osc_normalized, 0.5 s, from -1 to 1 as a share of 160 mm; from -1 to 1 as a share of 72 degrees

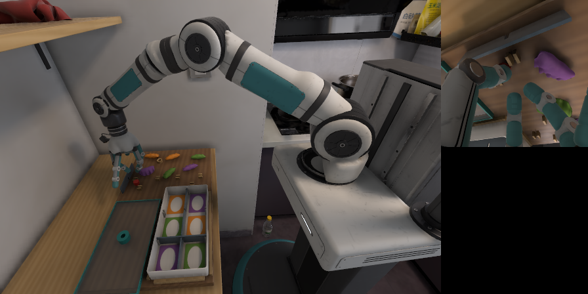R 655 -251 89, -7 14 -99, -99 -14 5, 22, tips 0 -19 147, 113 -37 129, 11 15 147, -12 15 147, -112 -36 129. Base. Camera 366 363 598, -7 -81 -59, -99 11 -3

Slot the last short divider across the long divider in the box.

[0.190, -0.233, -0.014, 0.011, 0.043, -0.135, 0.70, 0.000, -0.006, 0.000, 0.000, 0.000, 0.000, 0.006, 0.005, 0.000, 0.001, 0.006, 0.000, 0.000, 0.000, 0.000, 0.000, 0.000, 0.000]
